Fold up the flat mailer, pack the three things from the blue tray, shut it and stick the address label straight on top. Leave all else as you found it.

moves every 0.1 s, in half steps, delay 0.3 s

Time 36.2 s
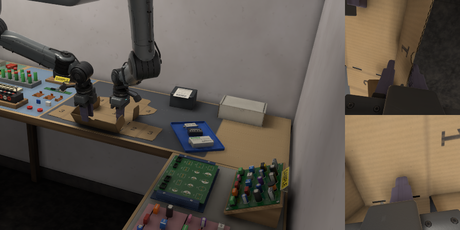C525 R458684612500600501531499595000e485590536 L426672595504599512470513405015e340588579

hold
L493498497498496502500
hold
R499508494498500500540
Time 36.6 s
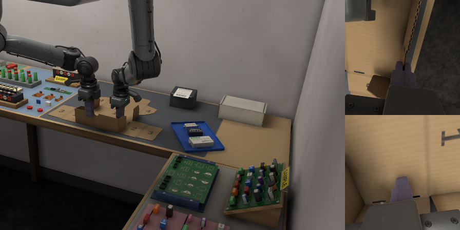C525 R458684612500600500530500595000e485590536 L427671598502600504469504405003e344589575

R499494496498500500540 L494500499
R502474502496500501540 L494500501
R507458517496500503540 L503500506
R513456532496502503540 L508500515
R519472548496502501540 L514500524
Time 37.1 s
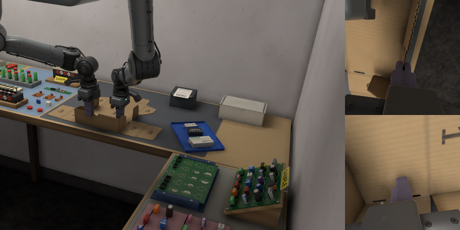C525 R458683611500600499530501595000e484590535 L426671598502600504470504405003e344589574

R523490559496500501540 L514500526500502500500
R527498561494500501540 L515500530
R527498561494500501529 L514502528
R527500561 L514502522
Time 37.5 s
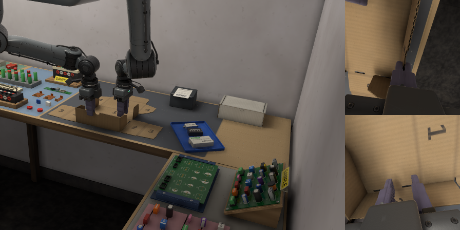C525 R461676619498600496531504595048e482589543 L429671602502600503470504405003e347590575

R525500559 L508502515
R519500546 L503506508
R513498534 L500512502
R509500517 L500512500
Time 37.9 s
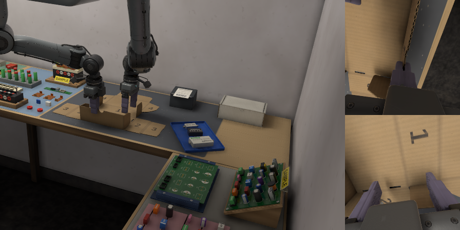C525 R467676633498600493531507595084e482585558 L431671607502600504469504405003e351590578

hold
hold
hold
hold
